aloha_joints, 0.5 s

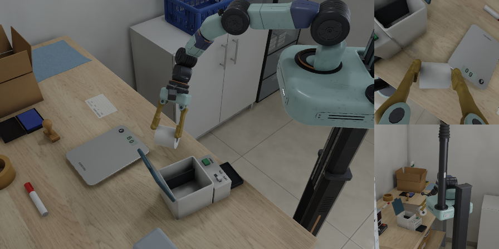R joints 16 88 57 -124 -45 52, 457 24 97, 23 54 -81, 92 -38 0, 67. Torso joints 989. Camera 344 747 796, 5 -73 -68, -100 -7 1
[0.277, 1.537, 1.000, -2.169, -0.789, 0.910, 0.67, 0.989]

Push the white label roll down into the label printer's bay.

[0.162, 1.137, 1.801, -1.242, -0.693, 0.276, 0.50, 0.989]
